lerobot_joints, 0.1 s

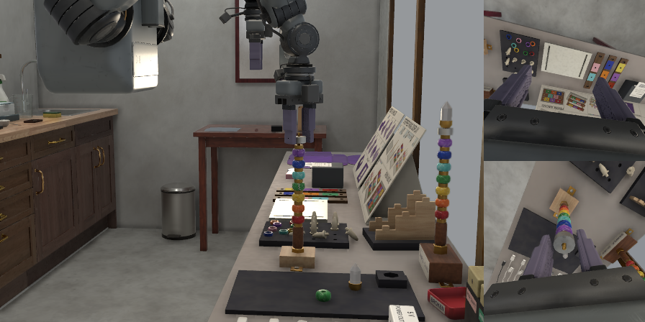R joints 128 -2 -129 106 -42 27 -113, 415 19 1081, 1 0 -100, 77 64 1, 38. L joints 17 131 -8 130 -71 37 127, 295 445 1233, 0 0 -100, 0 100 0, 94. Torso joints 655. Base. Camera 409 -1334 1242, -9 98 -15, 100 9 0
{"right_j1.pos": 128.4, "right_j2.pos": -2.3, "right_j3.pos": -128.7, "right_j4.pos": 106.2, "right_j5.pos": -42.0, "right_j6.pos": 26.7, "right_j7.pos": -113.2, "right_grip.pos": 40, "left_j1.pos": 17.2, "left_j2.pos": 131.3, "left_j3.pos": -8.0, "left_j4.pos": 129.8, "left_j5.pos": -71.3, "left_j6.pos": 37.4, "left_j7.pos": 126.8, "left_grip.pos": 100, "t1.pos": 655.3, "forward.pos": 0.0, "left.pos": 0.0, "turn_left.pos": 0.0}

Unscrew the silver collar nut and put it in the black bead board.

{"right_j1.pos": 125.5, "right_j2.pos": -0.6, "right_j3.pos": -125.4, "right_j4.pos": 105.6, "right_j5.pos": -47.2, "right_j6.pos": 25.2, "right_j7.pos": -88.5, "right_grip.pos": 40, "left_j1.pos": 17.2, "left_j2.pos": 131.1, "left_j3.pos": -8.2, "left_j4.pos": 129.9, "left_j5.pos": -71.2, "left_j6.pos": 37.2, "left_j7.pos": 126.9, "left_grip.pos": 100, "t1.pos": 656.7, "forward.pos": -0.2, "left.pos": -0.1, "turn_left.pos": 0.0}
